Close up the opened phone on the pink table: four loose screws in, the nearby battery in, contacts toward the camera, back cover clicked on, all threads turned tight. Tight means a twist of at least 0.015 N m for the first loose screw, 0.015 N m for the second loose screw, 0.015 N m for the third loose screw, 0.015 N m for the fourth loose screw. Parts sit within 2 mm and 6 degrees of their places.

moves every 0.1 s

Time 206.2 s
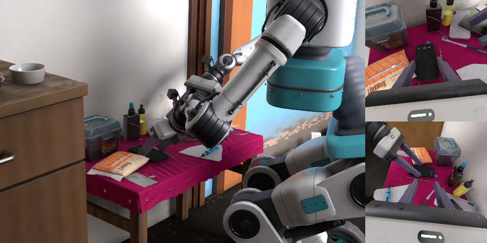C518 R492653712437557447435500576050e597583775 L474670686454571553575499566068e510609576

hold
hold
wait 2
L500500500
L500501500
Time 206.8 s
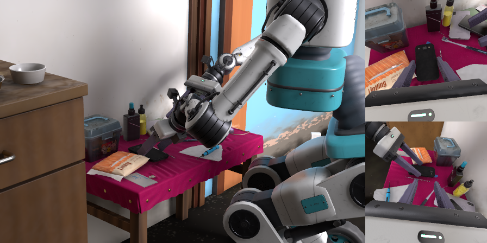C518 R492653712437557447435500576050e597583775 L474669686454571553575500566068e510609576

L501502500500500501500
L501502500500500501510
L500501500500500500507
hold
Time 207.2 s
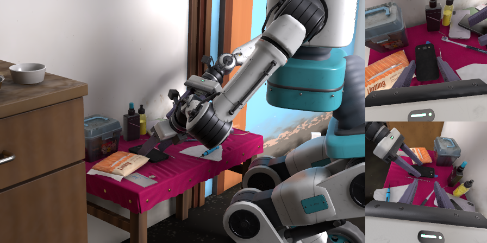C518 R492653712437557447435500576050e597583775 L474670686453570553575500566068e511609576

hold
hold
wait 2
L501497499
L501492498
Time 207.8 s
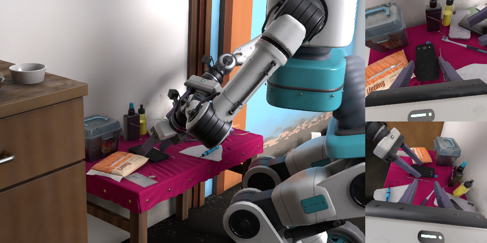C518 R492653712437557447435500576050e597583775 L474670686453570553575500566075e511609576

R501497501 L502484497
R502493502 L505479495500500500515
R504486504 L510474490
R507480506 L514472484e501495482
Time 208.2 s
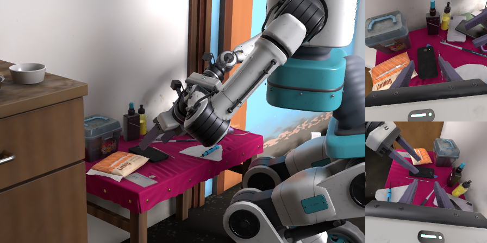C518 R493650712437557447436500577050e598581776 L476661683453570553575500566075e509607572

R508476506 L518471480
R508477506 L520474478
R506482504 L516480482
R503488502 L511487488
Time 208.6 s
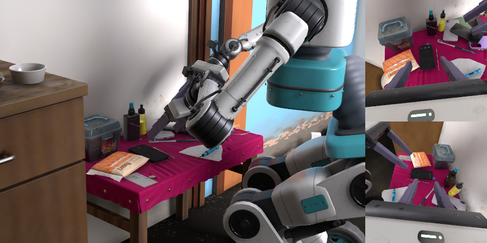C518 R496640715437558447436500577050e602573779 L484649674453570554575500566090e510604563

R501494501 L505494494
hold
hold
hold
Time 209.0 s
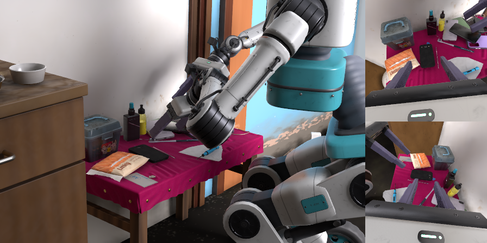C518 R496639715437557447435500576050e603572779 L485648673453570553575500566090e510604562

hold
hold
hold
hold
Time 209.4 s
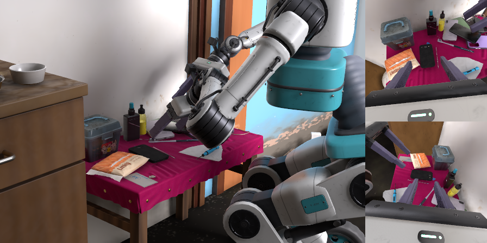C518 R496639715437557447435500576050e603572779 L485648673453570553575500566090e510604562

hold
hold
hold
hold
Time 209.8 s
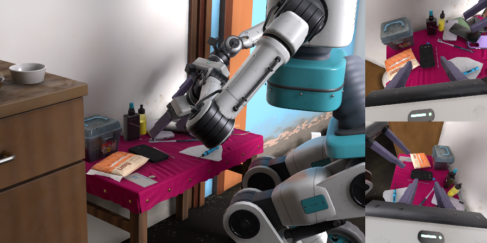C518 R496639715437557447435500576050e603572779 L485648673453570553575500566090e510604562

done
